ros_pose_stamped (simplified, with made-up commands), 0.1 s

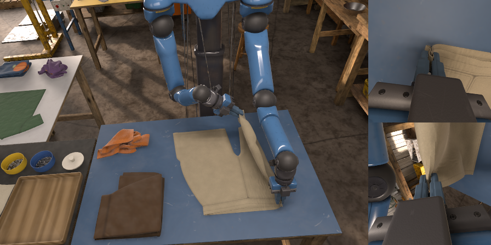R 360 155 1015, -11 77 -62, 8 -62 -78, 8. L 706 313 856, 15 2 -99, 14 -99 0, 8. Base. Camera 1294 64 1911, -69 -13 -71, -10 99 -8
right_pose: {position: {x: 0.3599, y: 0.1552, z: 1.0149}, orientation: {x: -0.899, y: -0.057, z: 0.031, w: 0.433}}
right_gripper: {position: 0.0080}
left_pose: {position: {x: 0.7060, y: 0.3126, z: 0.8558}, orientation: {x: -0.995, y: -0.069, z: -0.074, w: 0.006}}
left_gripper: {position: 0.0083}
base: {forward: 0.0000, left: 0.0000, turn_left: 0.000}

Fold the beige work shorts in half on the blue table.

right_pose: {position: {x: 0.3564, y: 0.1472, z: 1.0257}, orientation: {x: -0.891, y: -0.060, z: 0.035, w: 0.448}}
right_gripper: {position: 0.0044}
left_pose: {position: {x: 0.7068, y: 0.3074, z: 0.8687}, orientation: {x: -0.995, y: -0.070, z: -0.073, w: 0.005}}
left_gripper: {position: 0.0053}
base: {forward: 0.0000, left: -0.0001, turn_left: 0.000}
